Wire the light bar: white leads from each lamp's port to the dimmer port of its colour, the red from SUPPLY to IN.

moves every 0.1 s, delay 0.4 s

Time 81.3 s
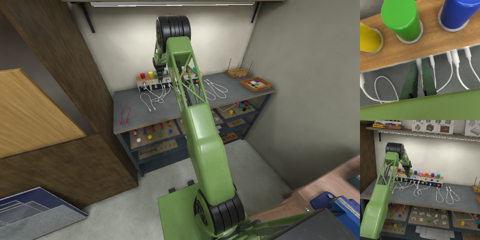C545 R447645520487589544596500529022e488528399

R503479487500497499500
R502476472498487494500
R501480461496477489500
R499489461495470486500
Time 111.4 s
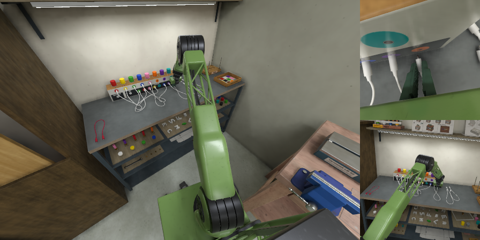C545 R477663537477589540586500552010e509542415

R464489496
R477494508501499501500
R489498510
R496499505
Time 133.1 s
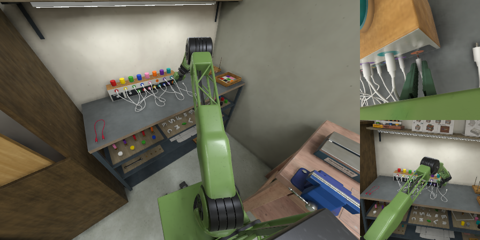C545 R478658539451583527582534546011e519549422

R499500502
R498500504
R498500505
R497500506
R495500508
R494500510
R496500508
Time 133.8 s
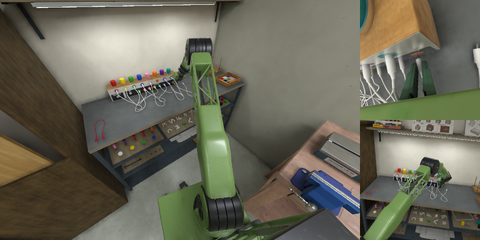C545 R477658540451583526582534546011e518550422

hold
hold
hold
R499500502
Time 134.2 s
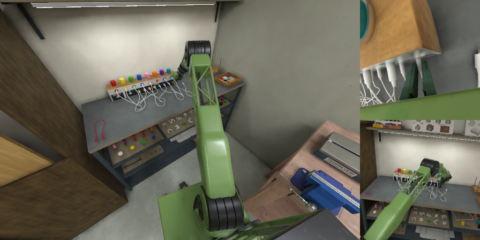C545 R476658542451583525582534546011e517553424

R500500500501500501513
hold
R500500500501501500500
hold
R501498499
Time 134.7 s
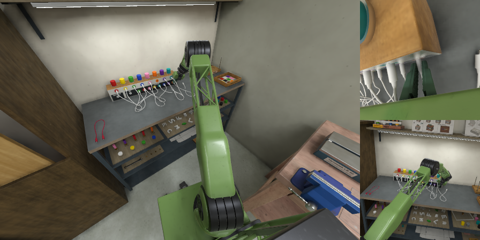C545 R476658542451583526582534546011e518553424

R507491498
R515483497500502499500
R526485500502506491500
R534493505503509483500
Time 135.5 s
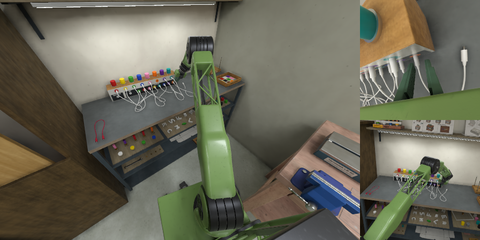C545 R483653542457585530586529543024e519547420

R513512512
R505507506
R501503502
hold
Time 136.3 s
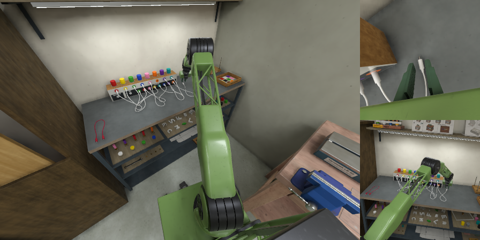C545 R503659552486589543596500529024e520550422

R500514499500500500476
R500509500
R500505501
hold
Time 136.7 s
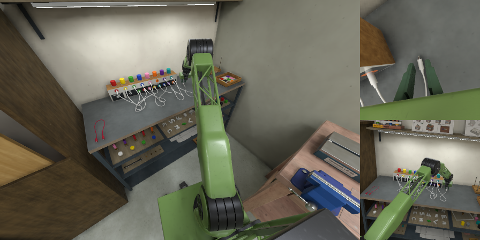C545 R503664552486589543596500529024e520552423

R500501500
hold
hold
R503487494
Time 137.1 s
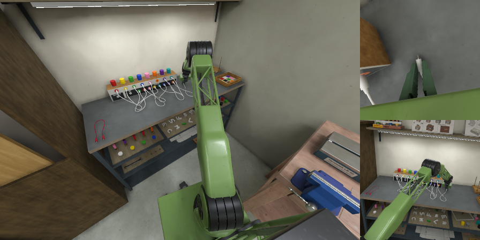C545 R503666552486589544596500529011e520554424

R506470488501500500500
R510451483502501500500
R508446479502501500500
R491450473
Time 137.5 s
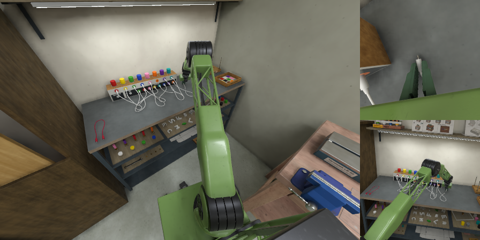C545 R503666552486589543596500529010e520552423

R471460469500498500500
R453477469499495499500
R445490470499494500500
R439498472498494500500
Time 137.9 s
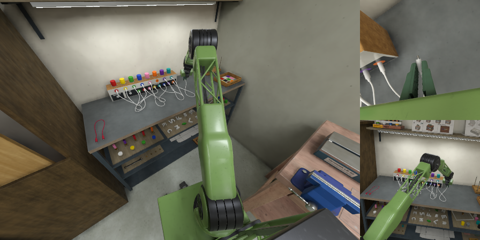C545 R506646544487588546596500528010e521533411

R438499473498493500500
R438500473499493500500
R439502474499493500500
R439507480499493500500
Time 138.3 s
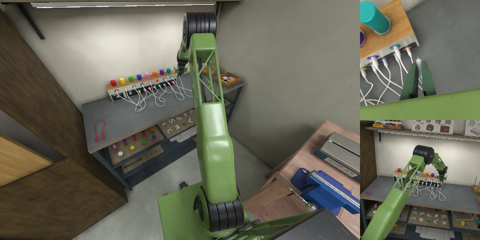C545 R485637530484588545594499535010e510524401

R443513487499494500500
R460517499499496500500
R479517508
R492511509500499501500
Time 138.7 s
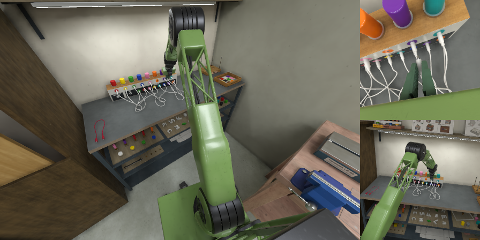C545 R457637518480589541589499545010e496522397

R497505504
R500500501
hold
hold
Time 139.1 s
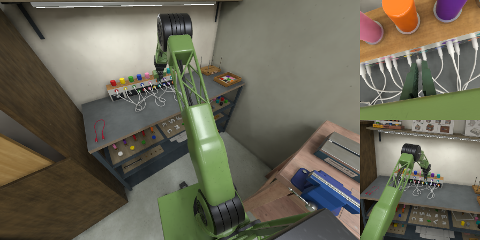C545 R442644518478589539587500549010e489528400

hold
R499500501
R499500503
R498500505
R497500506
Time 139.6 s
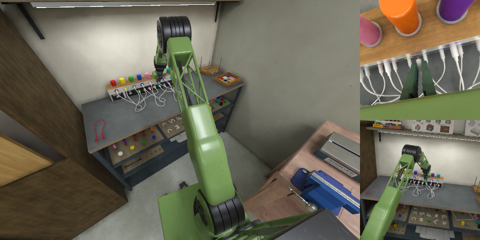C545 R442645519478589539587500549010e489529400

R495500508
R494500510
R496500508
hold
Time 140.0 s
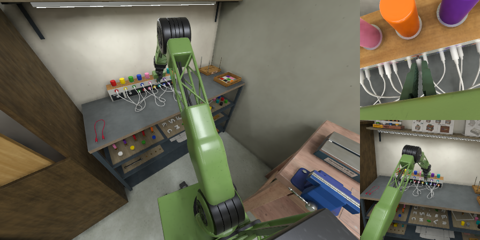C545 R441645520478589539587500549010e488530401

hold
R499500503
R500500500502500501514
hold
R500500500
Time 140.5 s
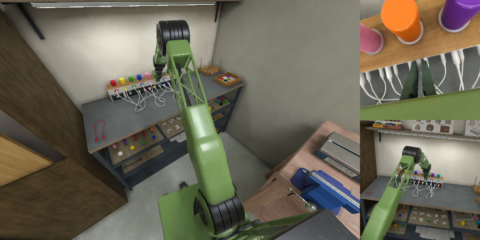C545 R440645522478590538587500549010e488532403

hold
R501498499
R504487493
R508477486
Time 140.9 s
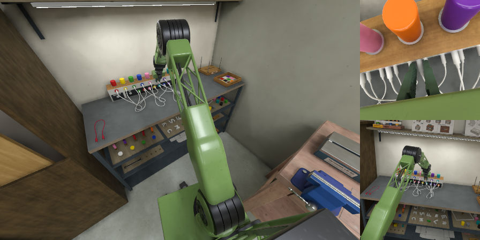C545 R440644522477589540587500549023e488531402

R513474477
R515481474
R510489483
R503497494
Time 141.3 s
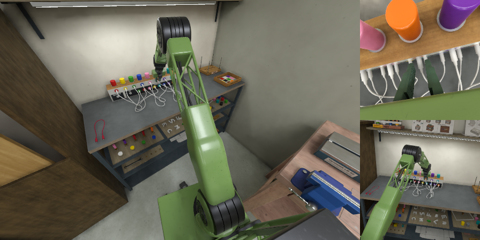C545 R441641520477589540587500549024e489529400

hold
hold
B500500501
B500500509
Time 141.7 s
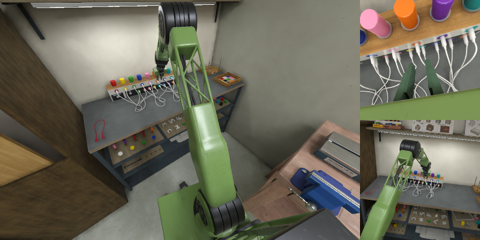C545 R446634511477589540587500549024e493519392

B500500524
B500500541
B500500554
B500500562
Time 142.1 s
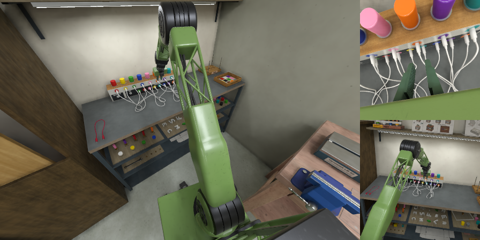C545 R446634511477589540587500549024e493519392

B500500565
B500500564
B500500557
B500500547
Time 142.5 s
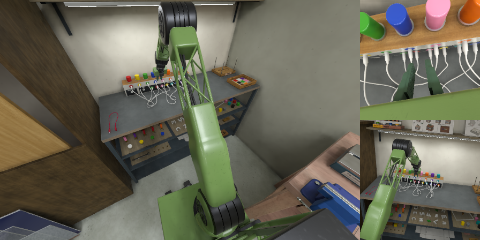C545 R446634511477589540587500549024e493519392

B500500532
B500500516
hold
hold
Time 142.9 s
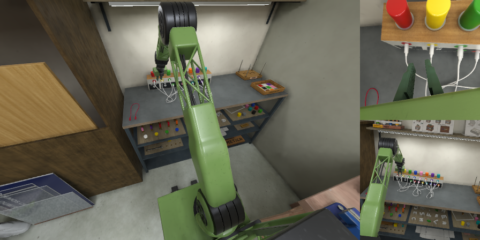C545 R446634511478589540587500549024e495519393

hold
hold
R494503487498499499500
R488507472497496498500
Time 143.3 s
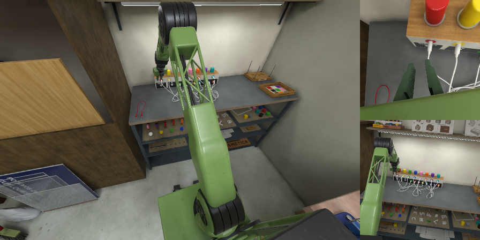C545 R446634511477589540587500549024e493519392

R482510458496486495500
R481512453495475491500
R482511457496468489500
R484510463496464488500
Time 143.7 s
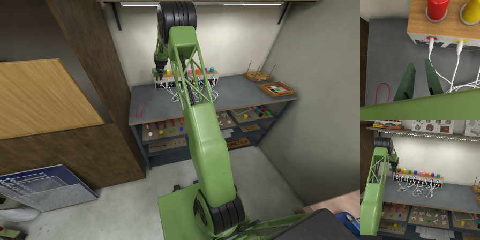C545 R444636505478590537586500552024e491517390

R487509466496462489500
R486509467496462491500
R487508468496462493500
R487508468495462494500
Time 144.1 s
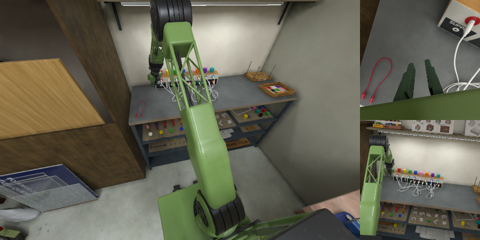C545 R436640487479595522554493584024e486514385

R487508468495461496500
R488508468495461497500
R488508468494461498500
R487507468493461500500
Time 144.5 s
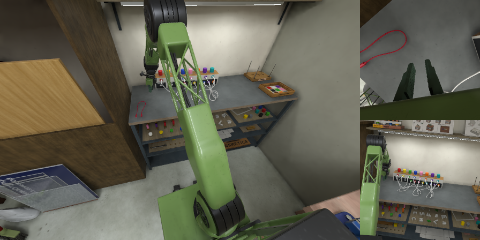C545 R430644472483598505497495600024e481515384

R487507469493462501500
R488507468493462502500
R487508468492462504500
R488508469491462505500
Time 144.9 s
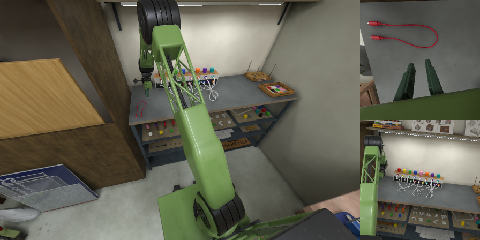C545 R425648458488598487441503581024e476517383

R487508467491463506500
R485508464490464507500
R483509458490469506500
R481512454490476503500
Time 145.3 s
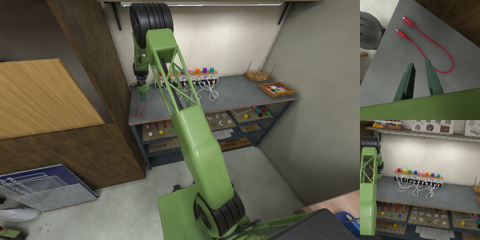C545 R419651444495596471406506534024e469520383

R485512462493486500500
R491512477496494499500
R496507489
R498503497
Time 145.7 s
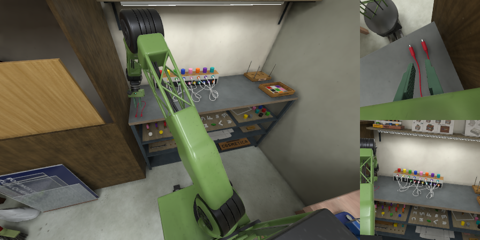C545 R412655425505590457401499487024e459523380

hold
hold
R500508501
R501516500500501499500
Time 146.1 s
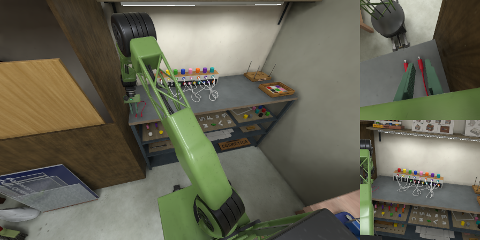C545 R410659419508588454402500482024e455525379

R501518500
R500515500500500500476
R500510500
hold
R501500499
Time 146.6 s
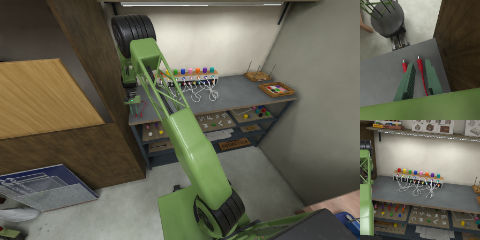C545 R410663419509588454402500482024e454528381

hold
hold
hold
hold
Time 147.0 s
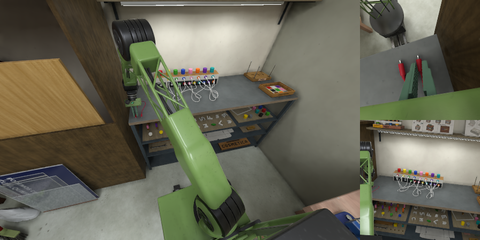C545 R410666419508588454402500482011e453529382

hold
R501486502501501501500
R504472507503503502500
R515466521506510501500
R525471535508518499500
R529480539508526497500
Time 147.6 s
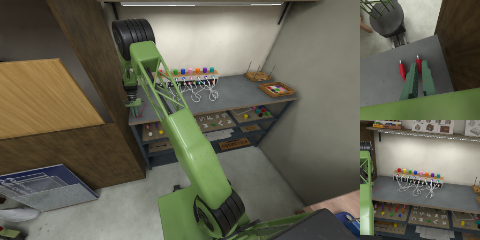C545 R410666419508588454402500482011e454528381

R527489537508532496500
R525496534508534495500
R524496532507534495500
R522496531506534495500
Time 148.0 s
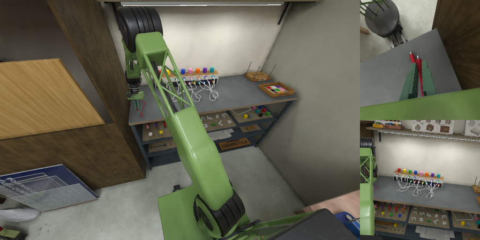C545 R416654428501592461400500498011e463520379

R523497531505534496500
R523497531505534498500
R523497531505535498500
R523497531504535499500
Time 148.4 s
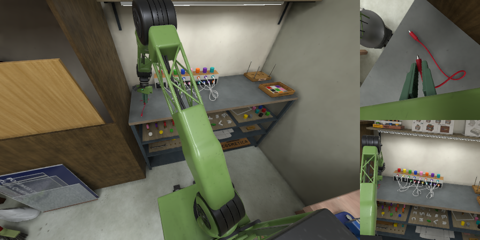C545 R428650445490596475415505553011e477515382

R522497531504535500500
R524496532504535501500
R523496532504535501500
R524497532504535502500
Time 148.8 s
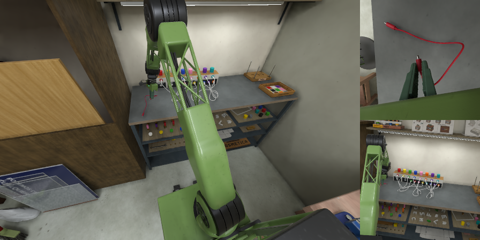C545 R439649459484598489454502589011e486514384

R523497531503534504500
R524496531503534505500
R523496532503535506500
R523496532503535507500
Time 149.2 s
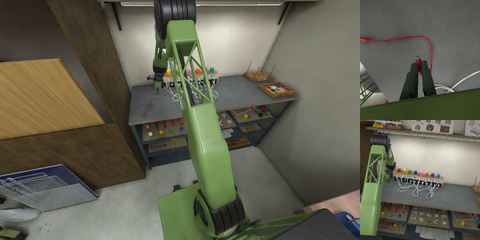C545 R448647471480598502500498600011e491513385

R524497532503534508500
R524497532503534508500
R524498534503533509500
R524502539504533511500
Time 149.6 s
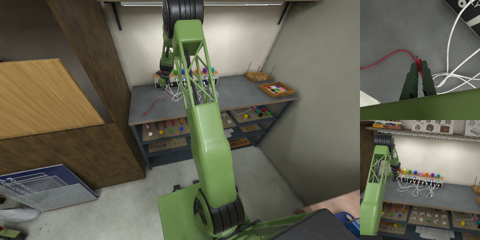C545 R459646487478596519557496582011e500513389

R524508545504531511500
R515520547503523508500
R506530544503514505500
R499530533502506503500
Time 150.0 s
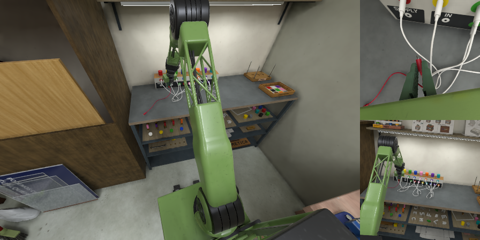C545 R470645502479592534590504543011e505516393

R496522520
R496512510
R497507504
hold
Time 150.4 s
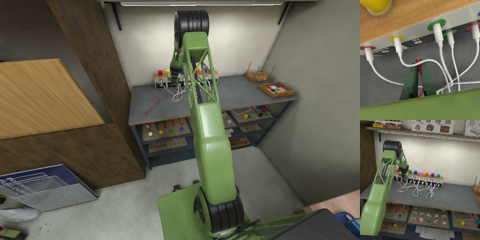C545 R475653520481588543598513516011e506526403

hold
hold
hold
R500500502
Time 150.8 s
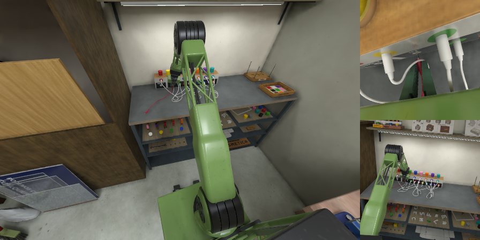C545 R474659526481588544598514515011e505533408

R500500505
R499500506
R499500507
R499500510
R499500512
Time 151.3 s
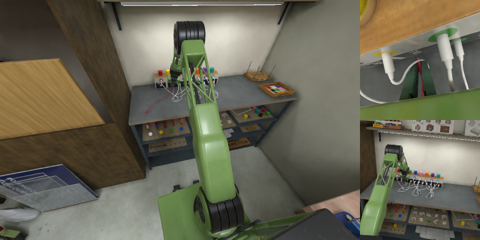C545 R474659526481588544598514515011e505533408

R498500511
hold
R499500506502501500500
hold
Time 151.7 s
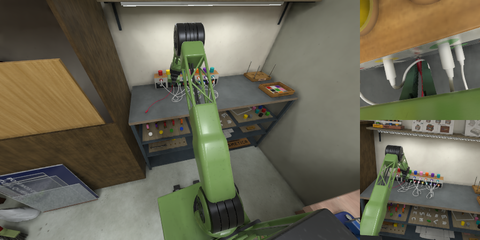C545 R474659529481588543598514515011e505535410

hold
hold
hold
hold
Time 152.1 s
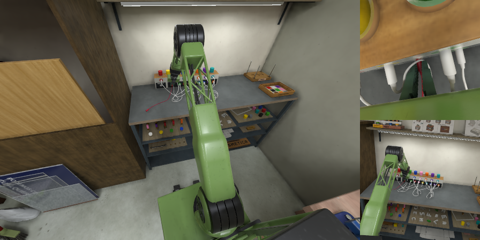C545 R473659529481588543598514514011e505536410

R500500503
R500500501501500500513
R500500500501500500500
hold
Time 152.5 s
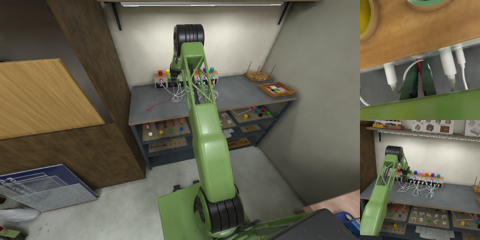C545 R473659529481588543598514514011e504535410

hold
R500499499
R502490494
R505478488500499499500
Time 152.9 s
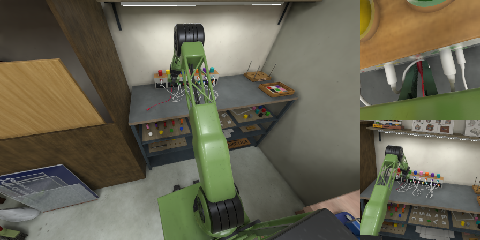C545 R473659529481588544598514515019e505535410

R507464475499493497500
R507458464499485495500
R500467458498476492500
R491482459497470491500
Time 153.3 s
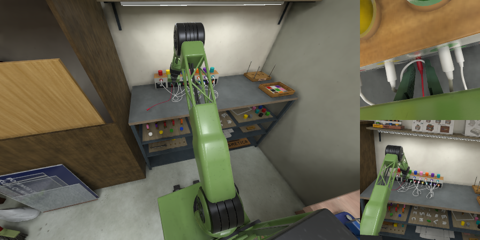C545 R474656527481588544598514515024e506531406

R482494460496467491500
R479500460496464492500
R475506461496463494500
R475510463496463496500
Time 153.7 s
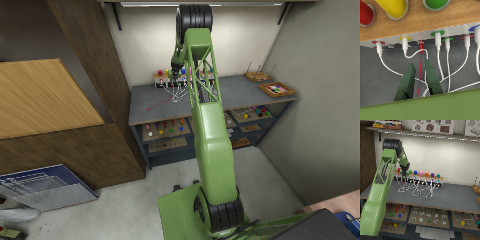C545 R475641512478590537591505541024e508517395

R473511463496462498500
R473512462496460499500
R473512462497460501500
R473511462497460504500
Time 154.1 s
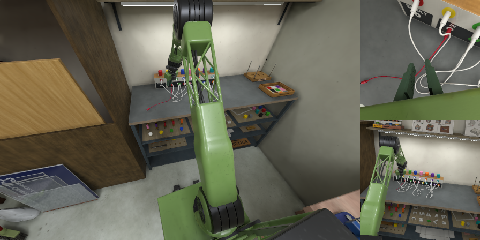C545 R466642495473594520558500582024e504514391

R472511462497461506500
R473511463498461508500
R472511462498462510500
R471511459498462512500
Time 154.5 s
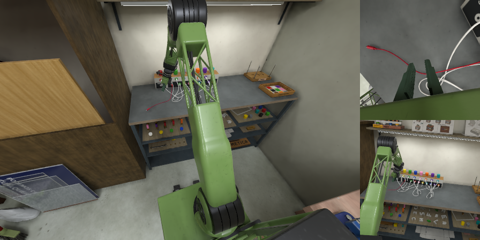C545 R456646480469595501509502600024e500515391

R469512457497467511500
R467512454496475508500
R471513459496483504500
R480513471496491501500
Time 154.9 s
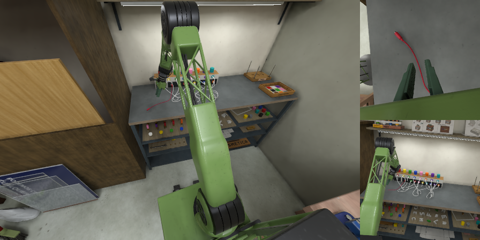C545 R442651461464590475446502584024e492520393

R489510485497497500500
R496506494
hold
R500501500
